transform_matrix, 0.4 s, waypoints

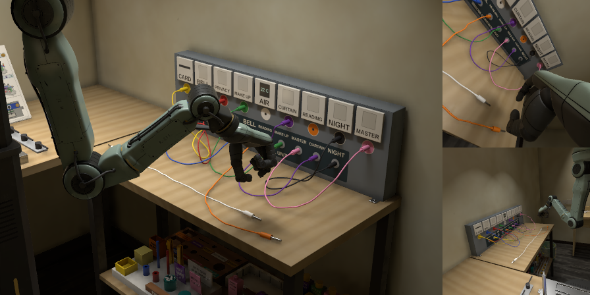R 475 -271 935, 0 -32 -95, 100 -2 0, 12, tips 22 34 128, 23 79 131, 8 52 90, -13 49 80. Camera -502 -1263 1620, 60 70 -39, 76 -66 0
matrix: 0.017 1.000 -0.001 0.475 0.947 -0.016 -0.322 -0.271 -0.322 0.005 -0.947 0.935; gripper: 0.012; thumb: 0.022 0.034 0.128; index: 0.023 0.079 0.131; middle: 0.008 0.052 0.090; ring: -0.013 0.049 0.080

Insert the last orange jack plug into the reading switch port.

matrix: -0.203 0.974 0.098 0.449 0.877 0.225 -0.425 -0.318 -0.436 0.000 -0.900 0.855; gripper: 0.013; thumb: 0.022 0.035 0.129; index: 0.023 0.077 0.130
